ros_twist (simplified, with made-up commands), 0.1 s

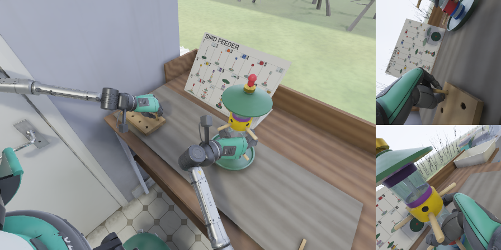R 591 -9 1075, 83 40 -39, 43 -90 0, 76, tips 15 1 125, 24 92 125, 6 92 125, -10 40 66, -21 39 60. L 494 318 999, 34 25 -91, -82 55 -15, 0, tips 18 -40 124, 17 -62 126, 6 -44 74, -10 -40 66, -21 -39 60. Base. Camera 200 -159 1538, 48 47 -74, 69 -73 -1

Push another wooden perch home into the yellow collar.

right_twist: {linear: {x: 0.000, y: 0.000, z: 0.000}, angular: {x: 0.00, y: 0.00, z: 0.00}}
right_gripper: {position: 0.076}
right_thumb: {thumb_x: 0.000, thumb_y: 0.009, thumb_z: 0.000}
right_index: {index_x: 0.000, index_y: 0.000, index_z: 0.000}
right_middle: {middle_x: 0.000, middle_y: -0.014, middle_z: 0.000}
right_ring: {ring_x: 0.000, ring_y: 0.000, ring_z: 0.000}
right_little: {little_x: 0.000, little_y: 0.000, little_z: 0.000}
left_twist: {linear: {x: 0.000, y: 0.000, z: 0.000}, angular: {x: 0.00, y: 0.00, z: 0.00}}
left_gripper: {position: 0.000}
left_thumb: {thumb_x: 0.000, thumb_y: 0.000, thumb_z: 0.000}
left_index: {index_x: 0.000, index_y: 0.000, index_z: 0.000}
left_middle: {middle_x: 0.000, middle_y: 0.000, middle_z: 0.000}
left_ring: {ring_x: 0.000, ring_y: 0.000, ring_z: 0.000}
left_little: {little_x: 0.000, little_y: 0.000, little_z: 0.000}
cmd_vel: {linear: {x: 0.000, y: 0.000}, angular: {z: 0.00}}
